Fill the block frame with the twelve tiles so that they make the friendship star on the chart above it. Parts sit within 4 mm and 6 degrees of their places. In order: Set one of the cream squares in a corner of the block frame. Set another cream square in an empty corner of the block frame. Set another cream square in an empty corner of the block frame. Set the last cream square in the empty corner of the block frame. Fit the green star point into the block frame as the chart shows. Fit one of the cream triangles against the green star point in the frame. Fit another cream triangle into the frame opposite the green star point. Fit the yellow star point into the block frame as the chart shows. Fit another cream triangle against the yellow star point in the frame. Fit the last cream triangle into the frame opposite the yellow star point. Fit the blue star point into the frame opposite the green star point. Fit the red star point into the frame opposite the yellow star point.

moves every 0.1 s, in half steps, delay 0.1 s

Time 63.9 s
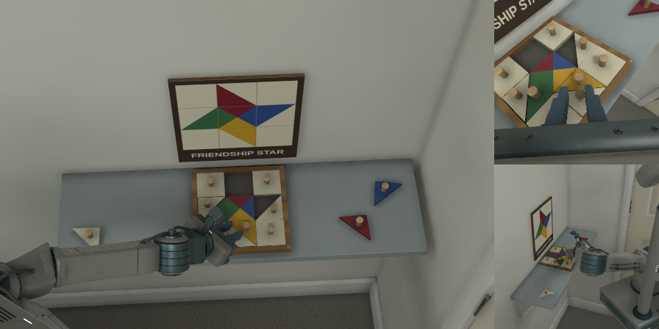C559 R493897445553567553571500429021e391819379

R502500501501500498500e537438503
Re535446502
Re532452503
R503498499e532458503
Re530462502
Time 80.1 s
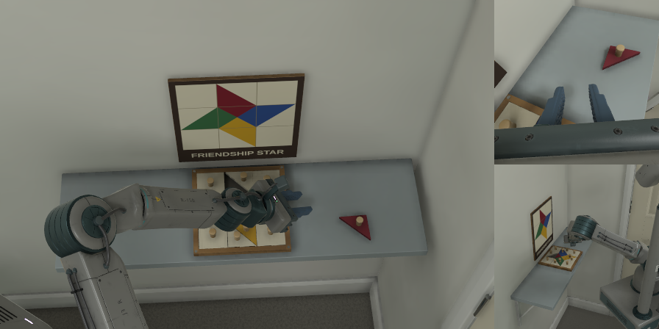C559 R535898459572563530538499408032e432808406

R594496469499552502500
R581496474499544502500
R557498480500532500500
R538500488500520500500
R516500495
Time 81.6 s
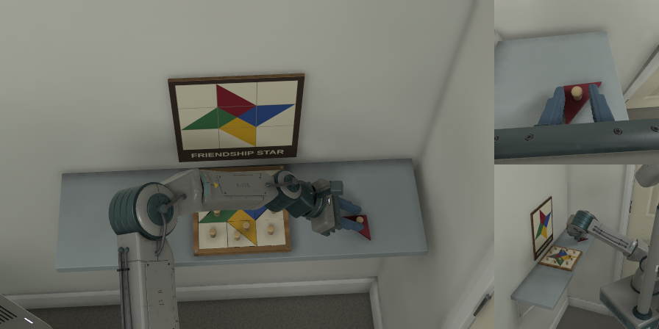C559 R561905453577564502503499400032e454816415

R506504501500500500475
hold
hold
hold
R500498500
R500488500500498500500
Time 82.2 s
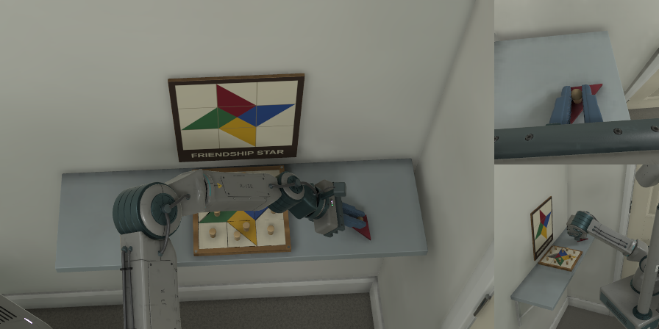C559 R561905453577564502503499400014e454817415

R500478500500496500500
R503480504500488500500
R510490507500478500500
R519498512500464500500
R521498515500450500500
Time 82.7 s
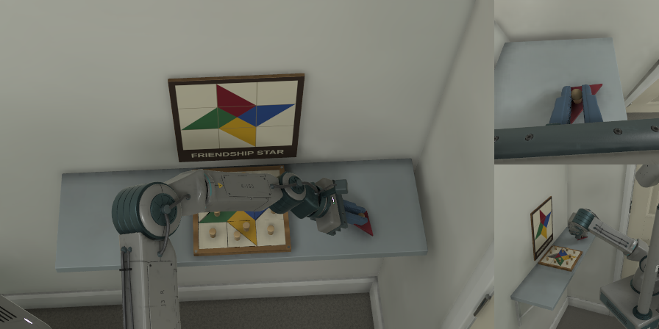C559 R563902455576564511515499401014e456812414

R522500518500442500500
R524500519500438500500e554482491
R524500519502438501500e571480489
R524498519502438501500e583482486
R524500519500438500500e591490484
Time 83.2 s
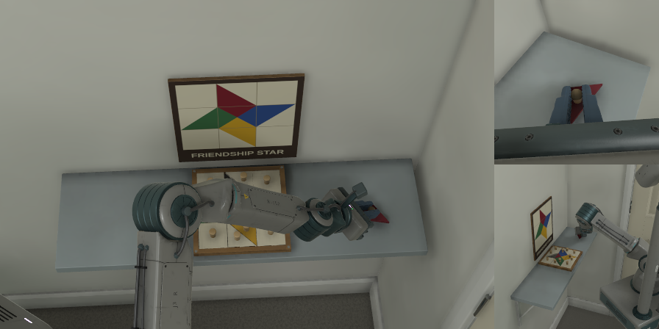C559 R569902460560564548563500422014e470808412

R524502519500438500500e594500483
R524508519502442501500
R519514516501448503500
R514518512500462500500
R509516505500476500500
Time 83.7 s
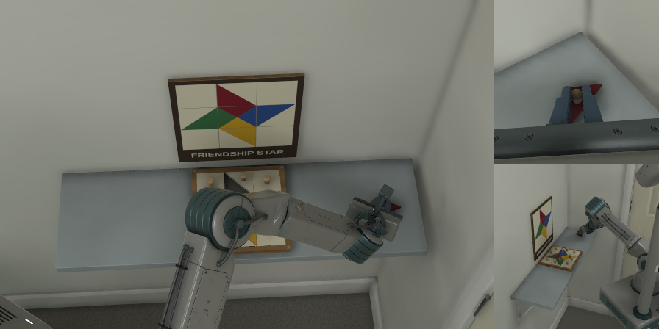C559 R575904465528564571593501462014e491812409

R503508504
R502502501500498500518
hold
R502500501500500500500
hold
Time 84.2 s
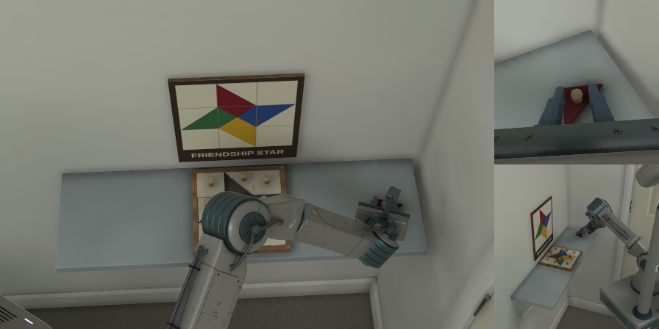C559 R575906466523564573595501469032e494813409

hold
R498498499500506500500
R496496498500512500500
R493490496500522500500
R490488493500532500500
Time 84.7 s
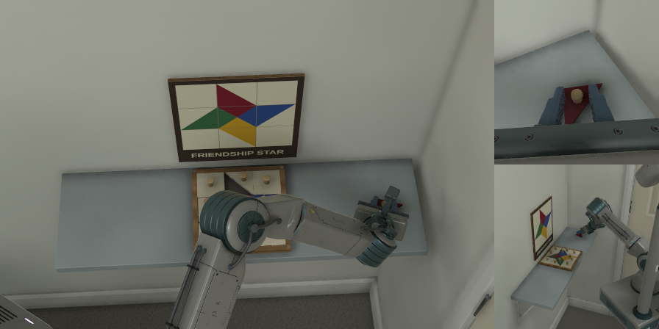C559 R575905466527564572593501464032e490812409

R488484492501542498500
R487482491501550498500
R485480490501554498500
R484480487501552498500
R486482488501546498500
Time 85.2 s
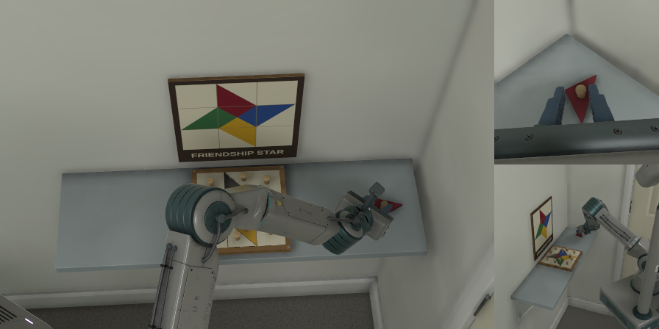C559 R571901463555563555571500429032e473807411

R488486492501540498500
R494490495500530500500
R495496497500518500500
R499498497
hold
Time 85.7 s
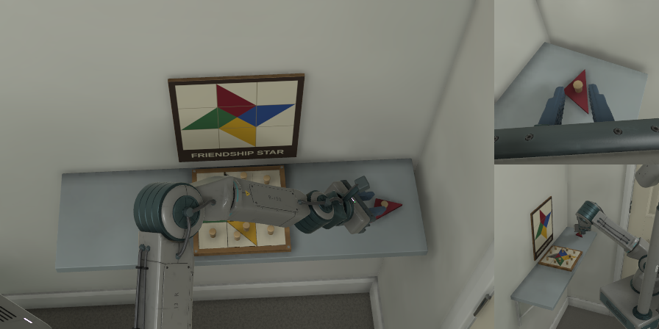C559 R569898461568563538549500413032e464808412

hold
hold
hold
R507508504
R516518508500502500500
R525526513
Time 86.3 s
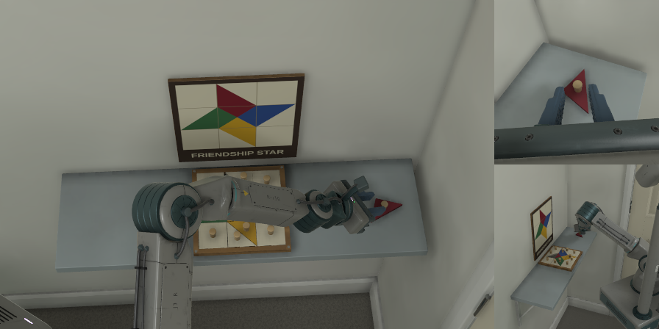C559 R570899461568563538549500413032e466810413

R527530514
R523526512
R516520508
R509510505
R505504503500500500475
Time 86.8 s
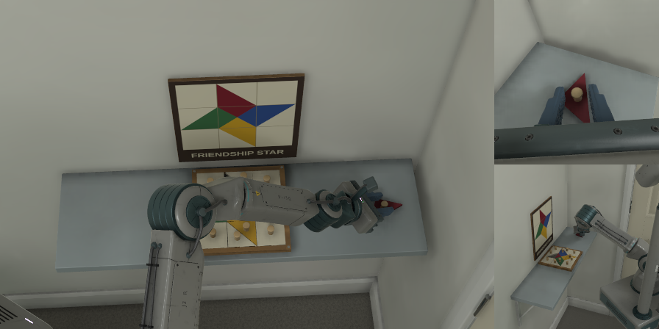C559 R576905464568563537548500412032e471815415

hold
hold
hold
R500498500
R500486500
R498470499
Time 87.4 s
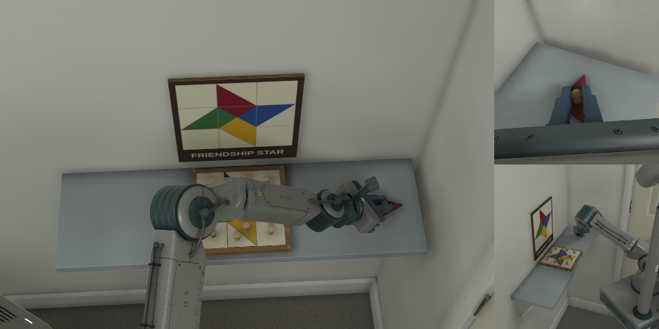C559 R576905464568563537548500412014e471815415

R494450499500496500500
R486440502500490500500
R466450505500478500500
R445470510500466500500
R425488516500454500500
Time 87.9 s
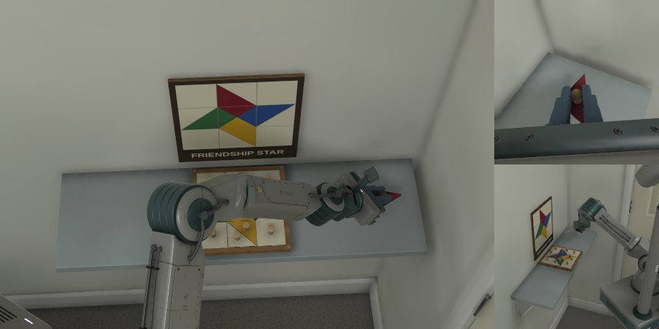C559 R571894465564563545558500418014e469802408

R413496516500446500500
R407500515502440501500
R404500516501440503500
R405502515499440502500
R405500515500438500500
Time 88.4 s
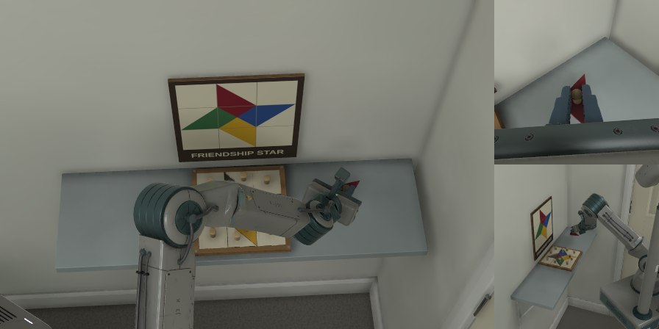C559 R548893469534563570590501456014e467796404

R404500516500438500500
R404500516499440502500
R404500516499440502500
R407500515500440500500
R405500515500440500500
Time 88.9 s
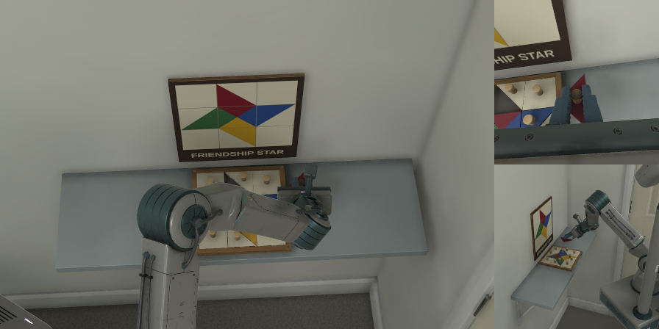C559 R523892473493563577600501509014e469794402

R405500515499438502500
R405500515499438502500
R408502514499442502500
R418506512502448501500
R430510509502456501500
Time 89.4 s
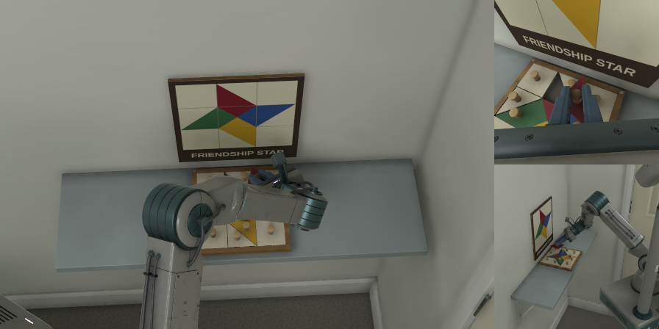C559 R498893477453563562581502558014e470797405

R454524506500470500500
R474536502500484500500
R490536502500492500500
R500526500e500522513
R502512501500500500500
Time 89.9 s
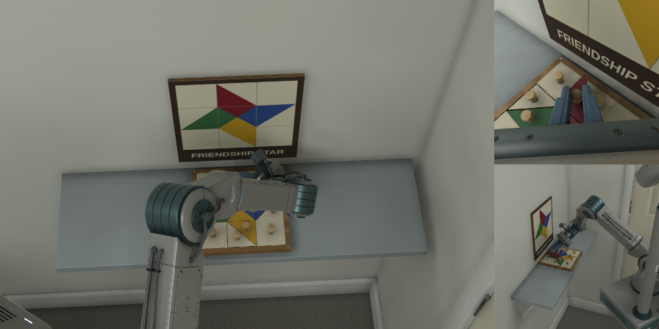C559 R489900478441562552568502574014e471804409

hold
hold
hold
R500502500500502500500
R500504500
R500508500500502500500
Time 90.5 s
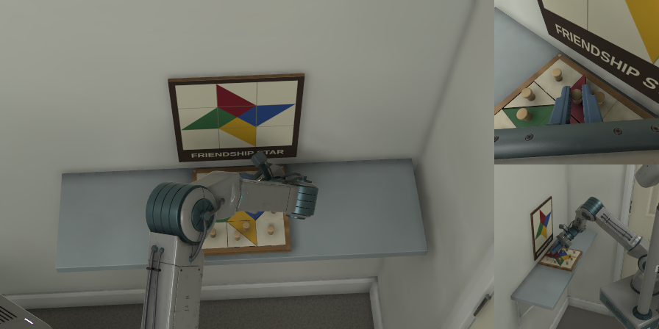C559 R489901478442562553568502573014e470804409

R500512500
R500514500
R500512500
R500508500
hold
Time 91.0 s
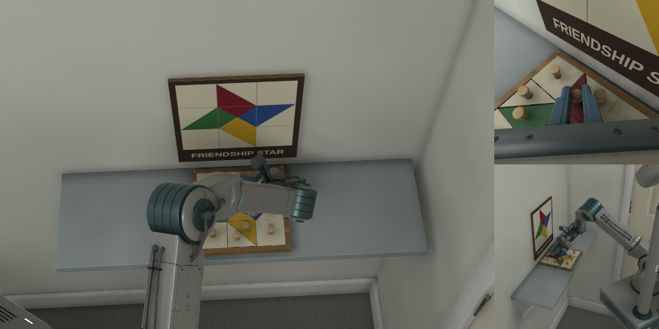C559 R489904478442562553569502572014e471806410

hold
R501500498500500500510
R501500498500500500507
R500498500
R500486500
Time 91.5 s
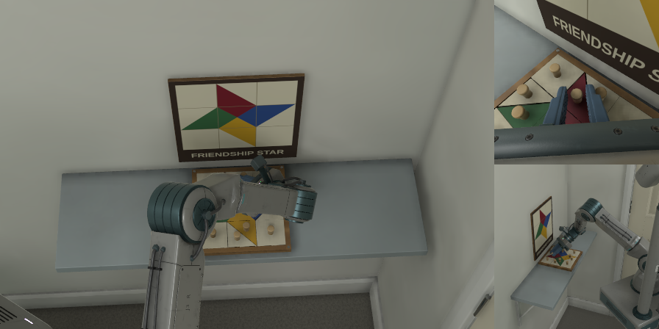C559 R489904478442562553569502572021e471806410

R502470496
R512448481500502500500
R522434462498504499540
R537434436498508499540
R547440416498510499535e504440453
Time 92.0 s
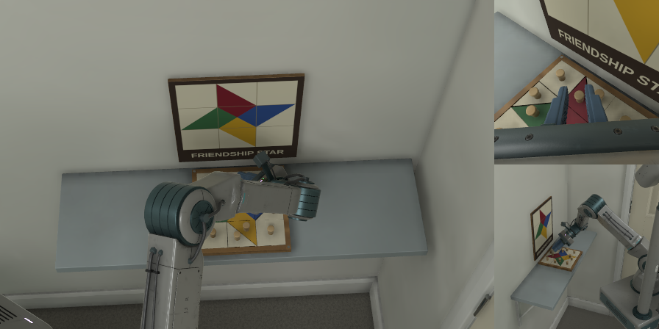C559 R493893472444563554570502571051e471795403

R556444403498512499500e508442450
R558444399496512498500e510442445
R556446403496512498500e512448446
R548452414498510499500
R536466438498506499500
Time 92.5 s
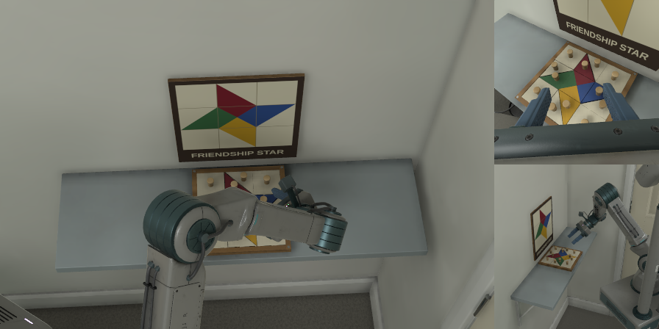C559 R507878448451564559578502563070e474781389

R524480461498504499500
R511492483
hold
hold
hold
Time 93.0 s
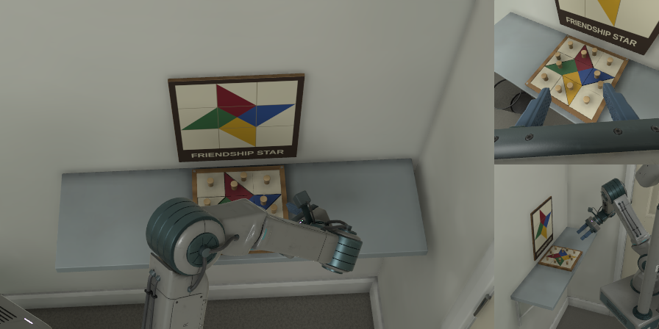C559 R511874441453565560580502561070e475779386

hold
hold
hold
hold
hold
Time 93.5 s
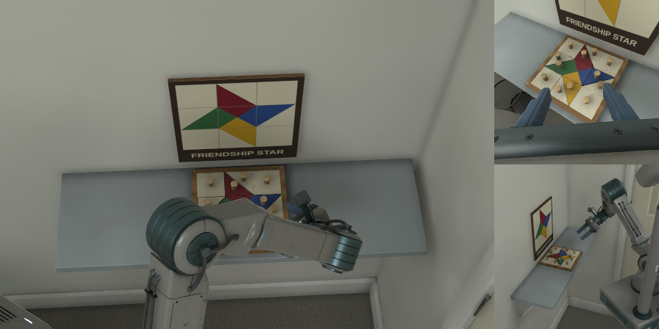C559 R511874441453565560579502561070e475779386

hold
hold
hold
hold
hold
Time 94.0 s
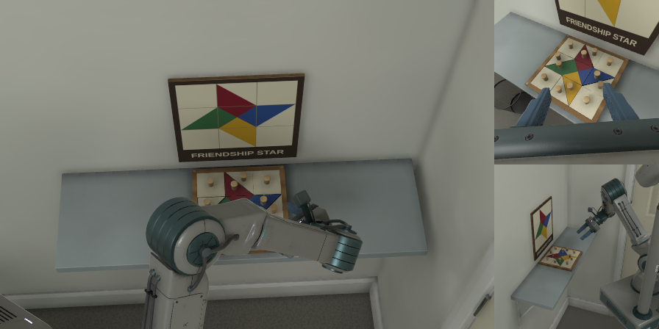C559 R511874441453565560579502561070e475779386

done
